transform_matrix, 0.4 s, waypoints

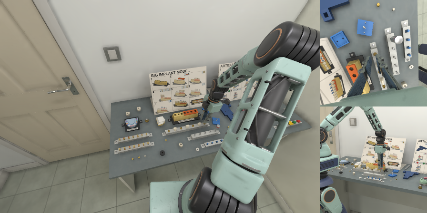R 484 -175 73, 0 1 -100, -98 -21 0, 18. Base. Camera -2 132 742, 67 -2 -74, -3 -100 0
matrix: 0.210 -0.978 0.004 0.484 -0.978 -0.210 0.005 -0.175 -0.004 -0.005 -1.000 0.073; gripper: 0.018
base: 0.000 0.000 0.000

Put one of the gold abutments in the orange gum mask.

matrix: 0.210 -0.978 0.001 0.477 -0.978 -0.210 0.002 -0.181 -0.002 -0.001 -1.000 0.065
